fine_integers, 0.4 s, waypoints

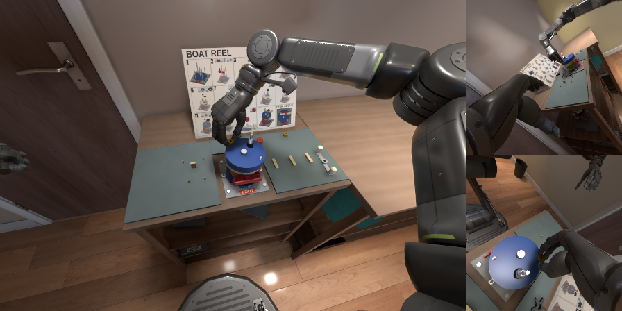R 490 -98 131, -1 -5 -100, -32 95 -4, 10, tips 12 35 124, 24 60 125, 6 58 125, -10 43 56, -22 42 51. L 389 345 186, 21 -45 -86, -37 78 -50, 96, tips 15 12 123, 21 -106 124, 4 -106 125, -13 -107 122, -28 -104 102. Base. Head -13 40. Camera 158 -17 460, 63 -17 -76, -22 -97 4
48972,-9838,13146,5031,-30788,708,965,1247,3453,12399,2414,6012,12540,635,5826,12461,-991,4256,5632,-2174,4170,5121,38900,34502,18577,-6356,28594,-7696,9600,1508,1199,12309,2108,-10567,12423,399,-10622,12529,-1253,-10687,12155,-2814,-10439,10221,0,0,0,-2266,6974

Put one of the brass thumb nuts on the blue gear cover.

48623,-9848,13135,-7810,-30386,861,0,1833,5554,11597,2266,5120,12230,584,5080,12143,-997,4253,5642,-2143,4169,5115,38872,34491,18585,-6349,28585,-7681,9600,1508,1198,12309,2108,-10567,12423,399,-10622,12529,-1253,-10687,12155,-2814,-10439,10221,-8,3,-2,-2296,6972
